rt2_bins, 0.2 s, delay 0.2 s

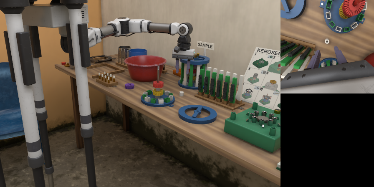R 652 -371 143, -1 0 -100, -22 98 1, 46. Base. Camera -674 -963 558, 78 51 -35, 55 -84 0

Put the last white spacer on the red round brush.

0 128 128 97 128 128 128 149 128 128 128
